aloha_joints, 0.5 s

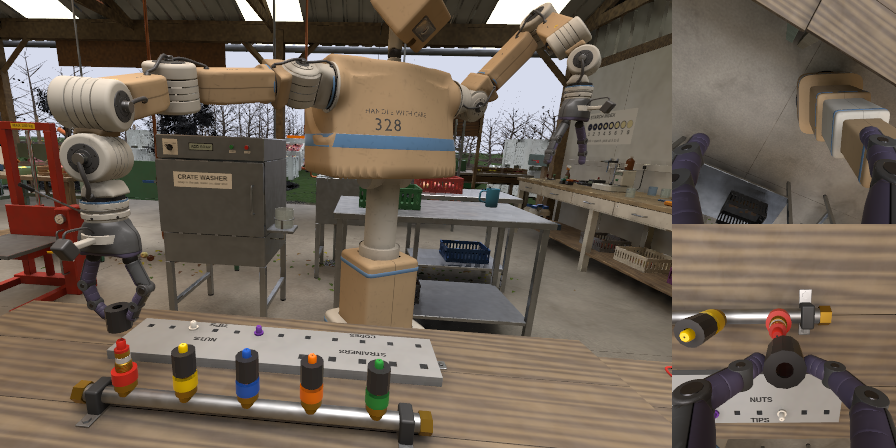R joints 55 77 -70 55 -75 2 -170, 268 -662 1010, 0 1 -100, -55 -83 0, 29, tips 0 -23 146, 0 23 147. L joints -16 144 19 126 -51 36 -114, 304 359 1261, 0 0 -100, 0 -100 0, 126, tips 0 75 146, 0 -74 147. Torso joints 701. Base. Camera 849 -579 1275, -87 44 -23, 44 90 4
[-0.277, 2.508, 0.334, 2.192, -0.887, 0.628, -1.987, 1.00, 0.000, 0.075, 0.146, 0.000, -0.074, 0.147, 0.968, 1.338, -1.216, 0.953, -1.305, 0.032, -2.959, 0.23, 0.000, -0.023, 0.146, 0.000, 0.023, 0.147, 0.701, 0.000, 0.000, 0.000]

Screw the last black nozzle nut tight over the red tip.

[-0.279, 2.507, 0.334, 2.194, -0.886, 0.625, -1.985, 1.00, 0.000, 0.075, 0.146, 0.000, -0.074, 0.147, 1.479, 1.279, -2.042, 0.983, -1.075, 0.273, -3.030, 0.11, 0.000, -0.014, 0.144, 0.000, 0.010, 0.143, 0.702, 0.000, 0.000, 0.000]
